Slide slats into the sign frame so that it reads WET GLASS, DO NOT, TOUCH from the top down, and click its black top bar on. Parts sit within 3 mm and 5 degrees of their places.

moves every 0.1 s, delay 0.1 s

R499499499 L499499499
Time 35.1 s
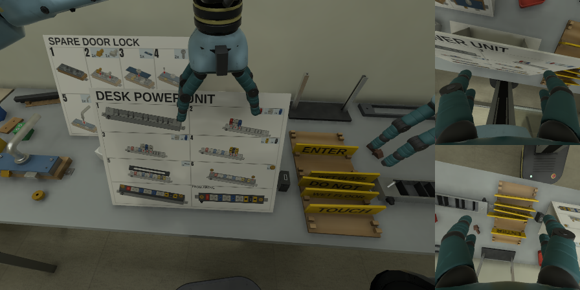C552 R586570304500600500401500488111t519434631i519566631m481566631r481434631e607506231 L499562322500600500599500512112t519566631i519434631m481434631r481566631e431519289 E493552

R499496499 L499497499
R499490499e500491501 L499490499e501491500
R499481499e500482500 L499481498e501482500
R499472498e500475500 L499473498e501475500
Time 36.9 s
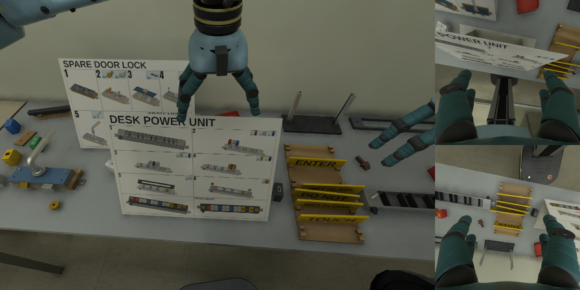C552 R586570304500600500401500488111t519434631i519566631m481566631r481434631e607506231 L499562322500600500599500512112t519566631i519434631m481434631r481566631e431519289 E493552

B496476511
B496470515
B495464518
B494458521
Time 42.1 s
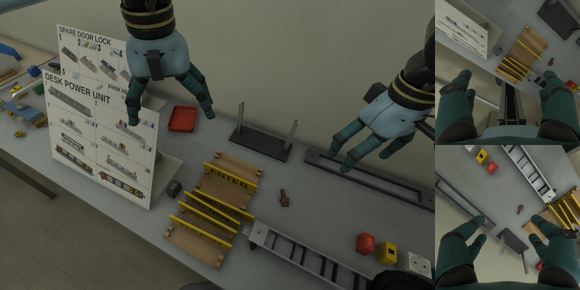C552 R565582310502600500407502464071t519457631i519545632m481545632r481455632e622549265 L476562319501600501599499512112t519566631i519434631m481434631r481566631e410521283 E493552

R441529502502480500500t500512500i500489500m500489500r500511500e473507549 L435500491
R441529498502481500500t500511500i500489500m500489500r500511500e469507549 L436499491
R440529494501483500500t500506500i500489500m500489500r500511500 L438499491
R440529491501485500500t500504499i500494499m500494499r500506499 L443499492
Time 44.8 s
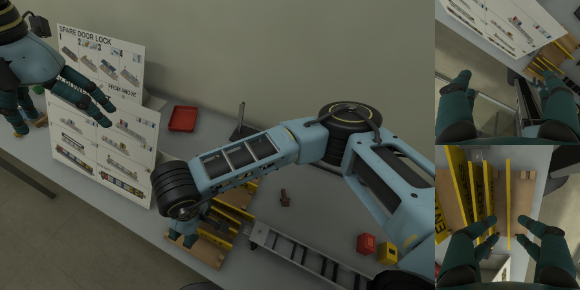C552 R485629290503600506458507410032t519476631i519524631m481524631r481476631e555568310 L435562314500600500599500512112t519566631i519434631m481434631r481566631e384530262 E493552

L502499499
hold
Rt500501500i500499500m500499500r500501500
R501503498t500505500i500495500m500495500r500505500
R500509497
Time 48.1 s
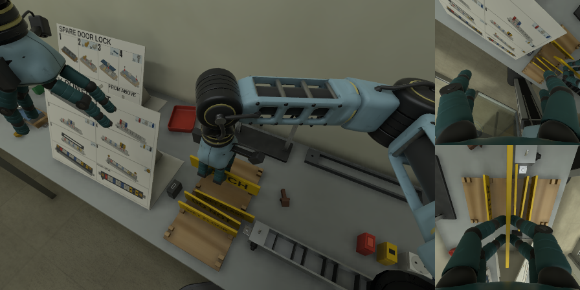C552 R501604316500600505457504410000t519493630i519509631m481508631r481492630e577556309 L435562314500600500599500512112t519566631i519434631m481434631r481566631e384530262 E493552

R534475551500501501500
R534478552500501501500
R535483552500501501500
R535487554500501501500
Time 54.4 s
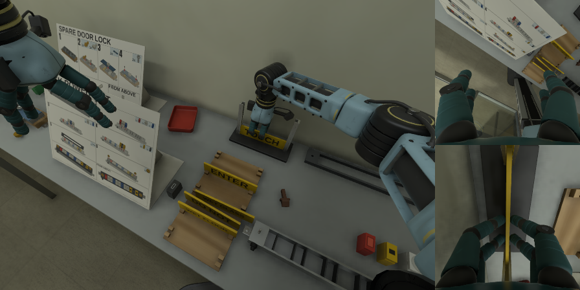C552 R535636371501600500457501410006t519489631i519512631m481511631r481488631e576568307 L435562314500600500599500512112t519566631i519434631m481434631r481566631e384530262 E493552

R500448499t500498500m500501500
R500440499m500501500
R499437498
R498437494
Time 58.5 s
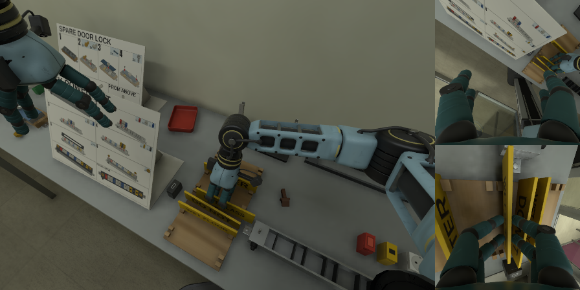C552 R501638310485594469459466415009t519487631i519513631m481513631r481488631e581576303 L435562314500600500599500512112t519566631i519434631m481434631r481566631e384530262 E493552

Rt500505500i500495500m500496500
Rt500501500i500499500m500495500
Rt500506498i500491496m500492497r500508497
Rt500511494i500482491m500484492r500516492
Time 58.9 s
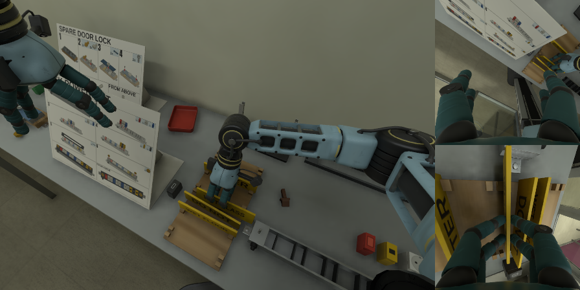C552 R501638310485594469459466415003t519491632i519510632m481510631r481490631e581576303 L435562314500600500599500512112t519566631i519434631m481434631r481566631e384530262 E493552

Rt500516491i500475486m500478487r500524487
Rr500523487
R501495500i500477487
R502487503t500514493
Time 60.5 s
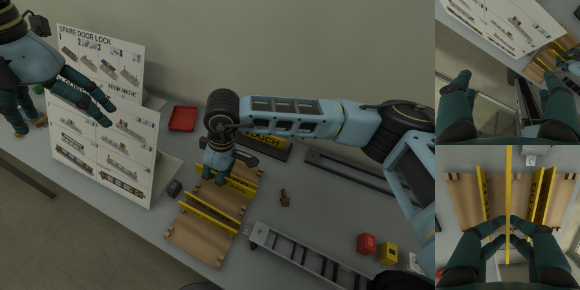C552 R500622320498600497454496411000t519492630i519508631m481508631r481491630e576566308 L435562314500600500599500512112t519566631i519434631m481434631r481566631e384530262 E493552

R501501501
hold
hold
hold
R500509499499500500500
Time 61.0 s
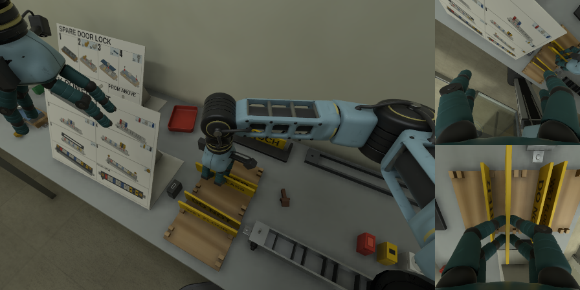C552 R500623321500600501454501411000t519492630i519508631m481508631r481491630e576566308 L435562314500600500599500512112t519566631i519434631m481434631r481566631e384530262 E493552

R500519499497499501500
R500528499496498501500
R501530499496498502500
R501525499
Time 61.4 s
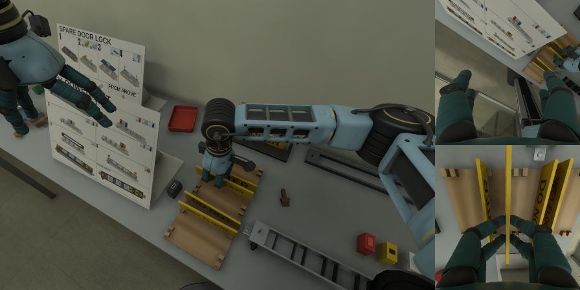C552 R500629321499600498455498411000t519492630i519508631m481508631r481491630e575568308 L435562314500600500599500512112t519566631i519434631m481434631r481566631e384530262 E493552

R501519499
R501513499
R501509499
R500505499
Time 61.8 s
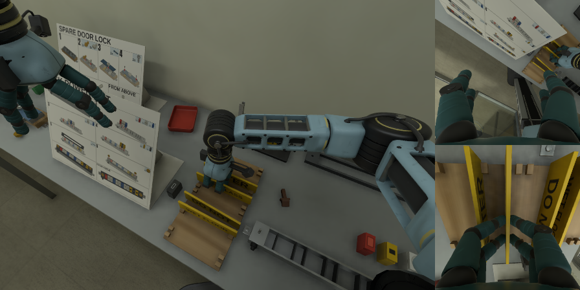C552 R500637321498600495456495410000t519492630i519508631m481508631r481491630e575572307 L435562314500600500599500512112t519566631i519434631m481434631r481566631e384530262 E493552

hold
hold
hold
R500500499499500500500t500510495i500482491m500484491r500517491
R501499499t500503499i500494498m500494498r500506498
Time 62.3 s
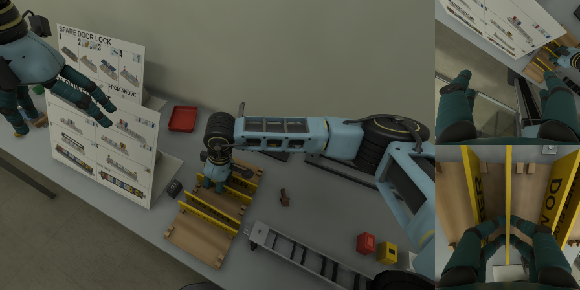C552 R500638321498600496456495410000t519492630i519508631m481508630r481492630e575572307 L435562314500600500599500512112t519566631i519434631m481434631r481566631e384530262 E493552

R500498499t500499500i500501500m500501500r500499500
R500496499t500497500i500503500m500503500r500497500
R500489499
R500479499
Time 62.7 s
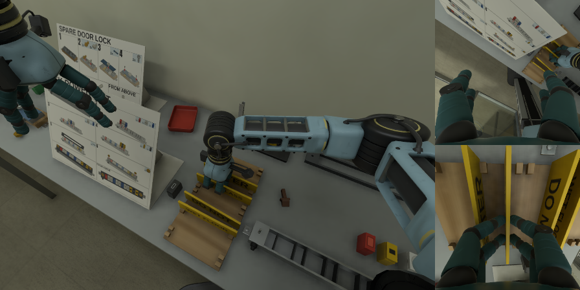C552 R500637321498600495456495410004t519490631i519510631m481510631r481489631e575572307 L435562314500600500599500512112t519566631i519434631m481434631r481566631e384530262 E493552

R499468495499500501500e501484504
R496463489498501501500t500499500i500501500m500501500
R489466477494503503500m500502500r500499500
R484476466491505505500t500499501i500501500
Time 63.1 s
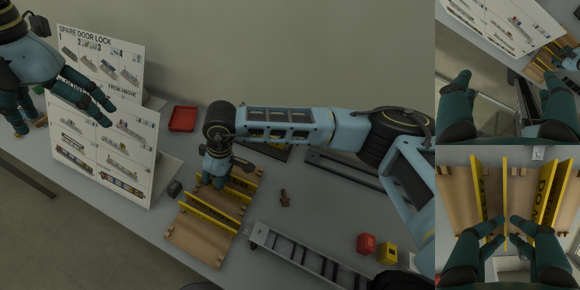C552 R499628320497600494456494411006t519489630i519512631m481511630r481488630e575568308 L435562314500600500599500512112t519566631i519434631m481434631r481566631e384530262 E493552

R482493464490506505500i500501500
R485506469491505505500
R490516479494503503500t500499500
R495518488m500500501
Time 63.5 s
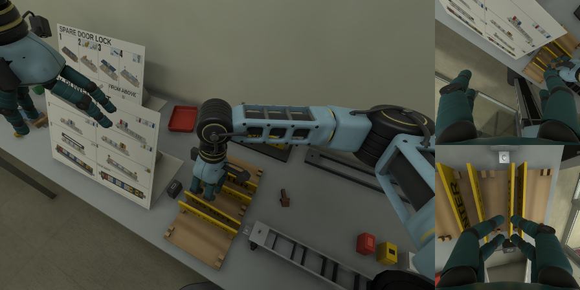C552 R493624309491598485451482415009t519488631i519513631m481513631r481488631e574569308 L435562314500600500599500512112t519566631i519434631m481434631r481566631e384530262 E493552

R499514495
hold
hold
hold
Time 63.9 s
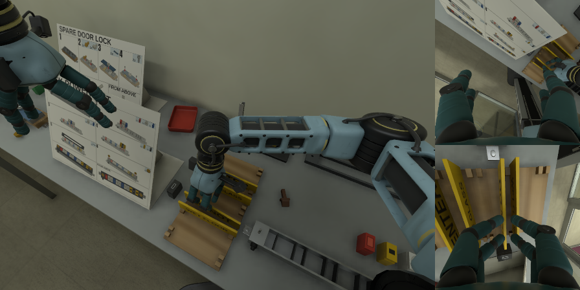C552 R492629306490598482450479416010t519487631i519513631m481513631r481487631e573572307 L435562314500600500599500512112t519566631i519434631m481434631r481566631e384530262 E493552

hold
hold
hold
R501499500
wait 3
R501504499
R501508500
R501512500
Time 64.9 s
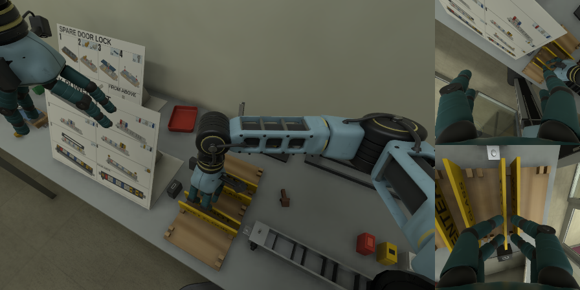C552 R492629306490598482450479416010t519487631i519513631m481513631r481487631e573572307 L435562314500600500599500512112t519566631i519434631m481434631r481566631e384530262 E493552

R500512499
R500511499
R501510499
R501509499
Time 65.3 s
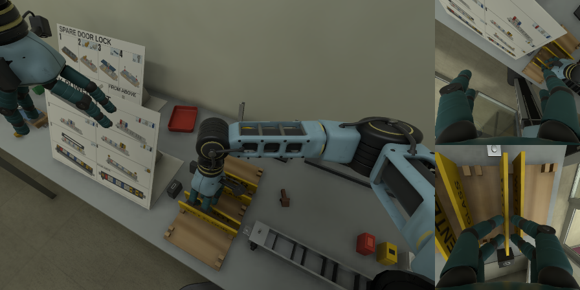C552 R492634306490598482450479416010t519487631i519513631m481513631r481487631e573574307 L435562314500600500599500512112t519566631i519434631m481434631r481566631e384530262 E493552

R501508499
R501508500
R502508501
R502506501
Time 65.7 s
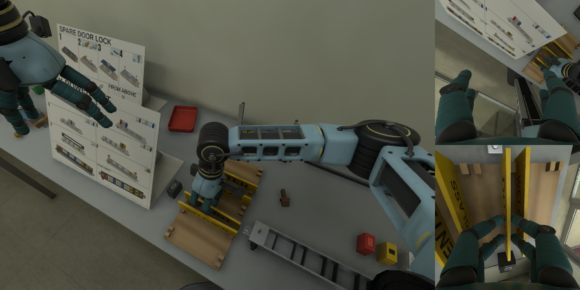C552 R492637306490598482450479416010t519487631i519513631m481513631r481487631e573575306 L435562314500600500599500512112t519566631i519434631m481434631r481566631e384530262 E493552

hold
hold
hold
Rt500505500i500495500m500494500r500504501
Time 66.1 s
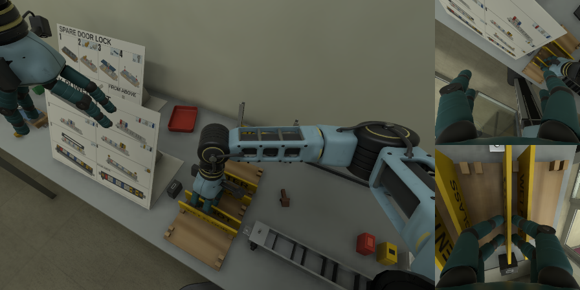C552 R492638307490598482450479416010t519487631i519513631m481513631r481487631e573576306 L435562314500600500599500512112t519566631i519434631m481434631r481566631e384530262 E493552

hold
Rt500505500i500495500m500494499
Rt500501500i500499500m500498500r500501500
Rt500506497i500491495m500490495r500510495
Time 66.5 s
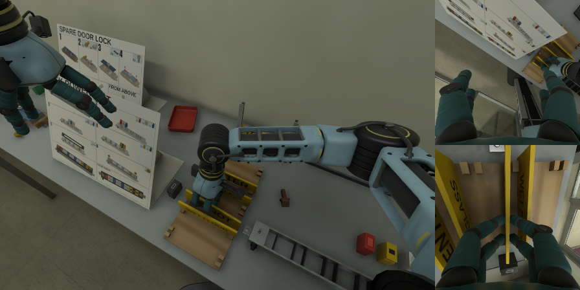C552 R492638307490598482450479416003t519490632i519510632m481509632r481489632e573576306 L435562314500600500599500512112t519566631i519434631m481434631r481566631e384530262 E493552

Rt500512494i500482490m500481490r500519490
R501498500t500516491i500476486m500475485r500524486
R502490501t500515492m500477486
R502480502i500478488m500477487
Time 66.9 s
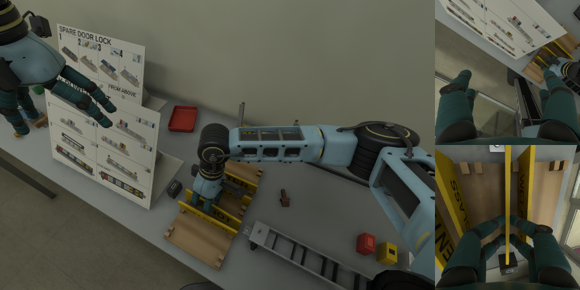C552 R492638307490598482450479416000t519492630i519508630m481508631r481491631e573576306 L435562314500600500599500512112t519566631i519434631m481434631r481566631e384530262 E493552

R502468501t500514493
R502458501
R505450506
R510447513501500500500
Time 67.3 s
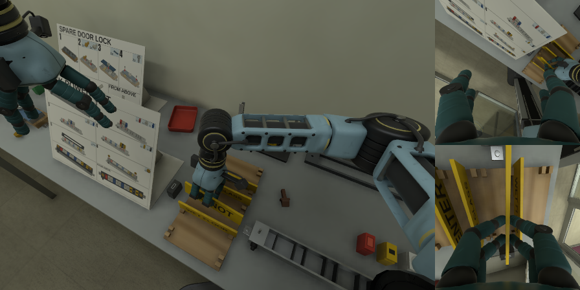C552 R493626308490598482450480416000t519492630i519508630m481508631r481491631e574572307 L435562314500600500599500512112t519566631i519434631m481434631r481566631e384530262 E493552

R518452525502499500500
R525459535503499499500
R530464542504499499500
R531467544504499499500
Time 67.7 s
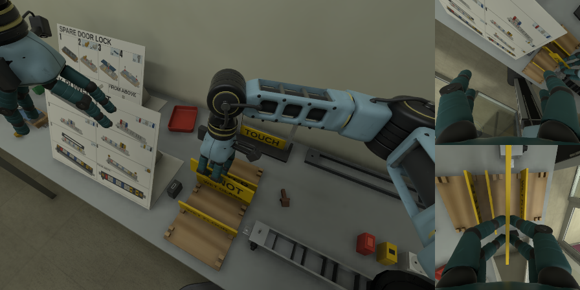C552 R499610317490598485451482415000t519492630i519508630m481508631r481491631e578564308 L435562314500600500599500512112t519566631i519434631m481434631r481566631e384530262 E493552

R532468544505499498500
R532468544505499498500
R532470545505499498500
R532472547505499499500
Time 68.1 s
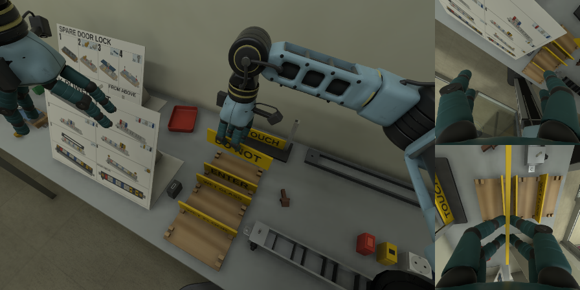C552 R510599333491599490452487413000t519492630i519508630m481508631r481491631e583558307 L435562314500600500599500512112t519566631i519434631m481434631r481566631e384530262 E493552

R534477548505499499500
R535482549505499498500
R536488550505499498500
R536493551506499498500
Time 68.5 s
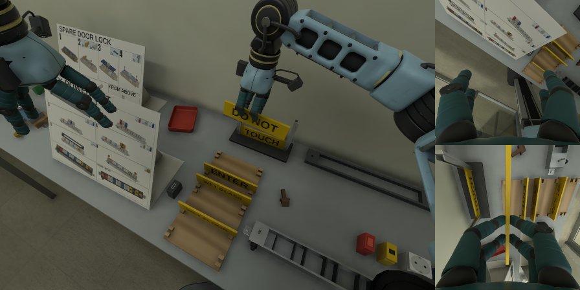C552 R521591351493600495453492412000t519492630i519508630m481508631r481491631e584553307 L435562314500600500599500512112t519566631i519434631m481434631r481566631e384530262 E493552

R535498549506500498500
R532502544506500498500
R524507533
R516511521504499499500
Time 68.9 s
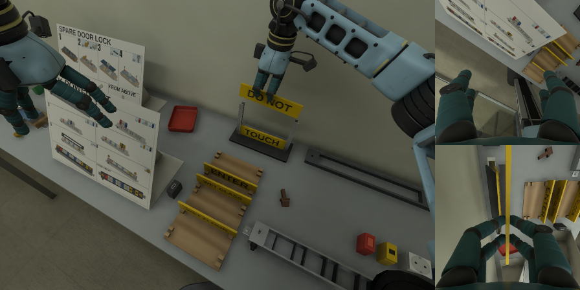C552 R533590368494600500453497412000t519492630i519508630m481508631r481491631e582550307 L435562314500600500599500512112t519566631i519434631m481434631r481566631e384530262 E493552

R508510511
R504505504502500499500
hold
hold
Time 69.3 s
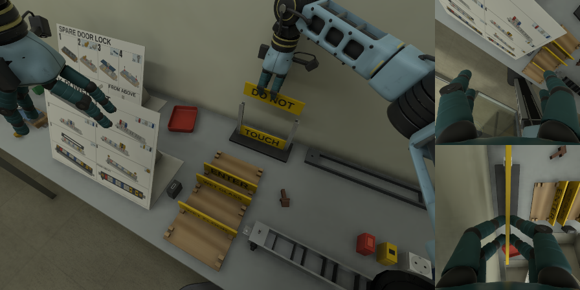C552 R536593372495600502454500411000t519492630i519508630m481508631r481491631e581551308 L435562314500600500599500512112t519566631i519434631m481434631r481566631e384530262 E493552

hold
R499505498500499500500
R499511497500497499500
R499514498
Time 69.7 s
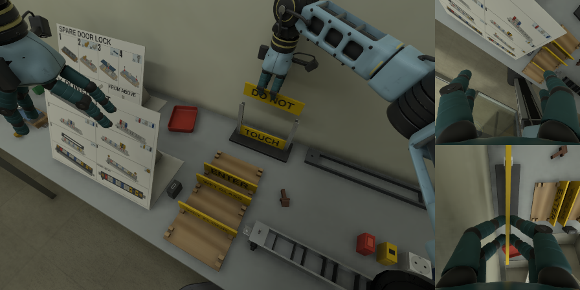C552 R536594372495600502454500411000t519492630i519508630m481508631r481491631e581551308 L435562314500600500599500512112t519566631i519434631m481434631r481566631e384530262 E493552

R500513498
R500511499
R500509498
R502506498
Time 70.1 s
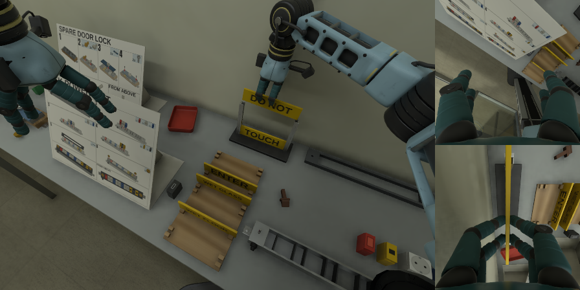C552 R535599372496600502456500410000t519492630i519508630m481508631r481491631e581553308 L435562314500600500599500512112t519566631i519434631m481434631r481566631e384530262 E493552

R503504497
R503503498499500499500
R501503498499500497500
R499504499498500496500
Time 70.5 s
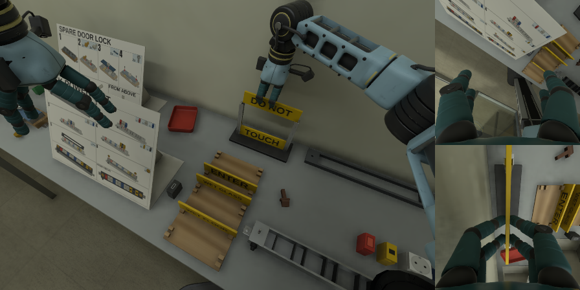C552 R536601371497600502456500410000t519492630i519508630m481507631r481491631e582554308 L435562314500600500599500512112t519566631i519434631m481434631r481566631e384530262 E493552

R499506500
R499507500499500498500
R500507500
R500505499
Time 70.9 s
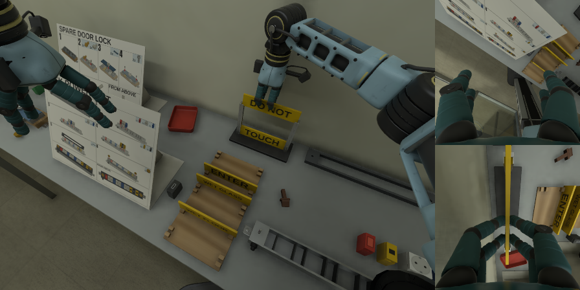C552 R536603372500600500456500410000t519492630i519508630m481508631r481491631e579554308 L435562314500600500599500512112t519566631i519434631m481434631r481566631e384530262 E493552

hold
hold
hold
R500509499
R500519499
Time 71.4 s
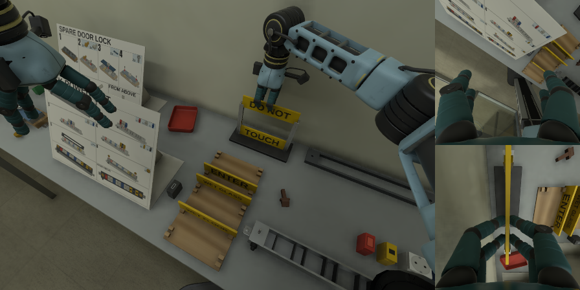C552 R535604372500600500456500410000t519492630i519508630m481508631r481491631e579555309 L435562314500600500599500512112t519566631i519434631m481434631r481566631e384530262 E493552

R501530499
R501535499
R501536499501500500500
R501534499
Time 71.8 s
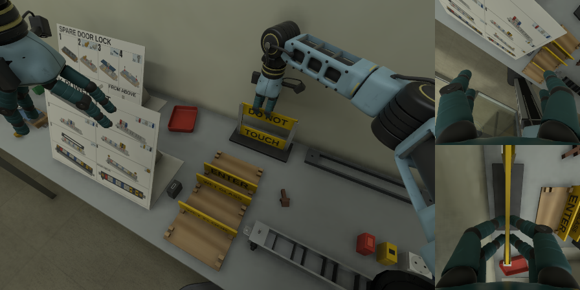C552 R535613372500600500456500410000t519492630i519508630m481508631r481491631e579559308 L435562314500600500599500512112t519566631i519434631m481434631r481566631e384530262 E493552

R500527499
R500519499
R500513499t500513493i500477487
R501509499
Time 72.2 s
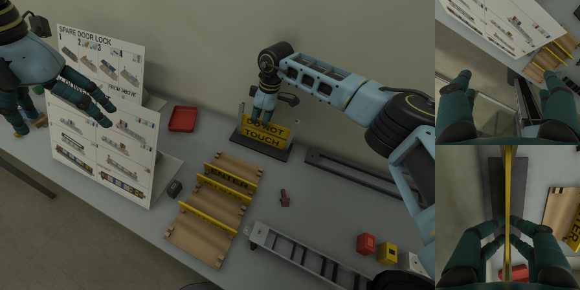C552 R535624372500600500456500410000t519492630i519508630m481508631r481491631e578563308 L435562314500600500599500512112t519566631i519434631m481434631r481566631e384530262 E493552

R501505499
hold
hold
hold
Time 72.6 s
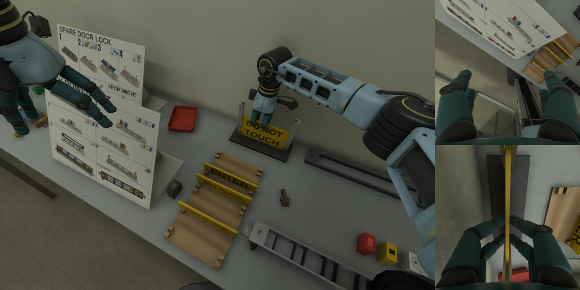C552 R535626372500600500456501410000t519492630i519508630m481507631r481491631e578564308 L435562314500600500599500512112t519566631i519434631m481434631r481566631e384530262 E493552

R501500499t500510496i500483491m500483491r500518491
R501498499t500503499i500494498m500494498r500506498
Rt500499500i500501500m500501500r500499500
R501495499t500497500i500503500m500503500r500497500
R501486499t500495500i500505500m500505500r500495500
R500474499t500483500i500517499m500518499r500483499
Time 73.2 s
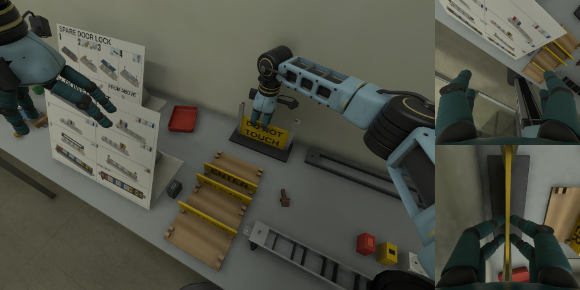C552 R535625372500600500456501410005t519489630i519511631m481510631r481489631e578564308 L435562314500600500599500512112t519566631i519434631m481434631r481566631e384530262 E493552

R500459499t500485501i500516500r500485500
R499448498i500512500m500512500r500489500
R496442493i500505500
R491445485t500499500
